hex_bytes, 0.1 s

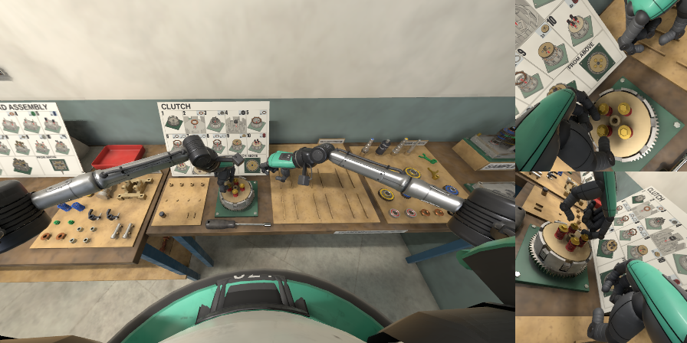R 54 522 392, -16 98 7, -89 -18 41, 14, tips 17 26 106, 17 68 108, 6 44 74, -10 40 66, -21 39 60. L -104 516 345, 4 95 -30, -24 -28 -93, 15, tips 17 -26 107, 17 -68 108, 6 -43 74, -10 -40 65, -21 -40 58. Base. Head -3 51. Camera 595, 0 78 62, 100 0 0

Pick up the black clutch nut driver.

800800800800800800D9C80080080080080080080080080080080080080080080080480E7F9800800800D8D8008158048037ED801800800800800800800800800800800800800800800
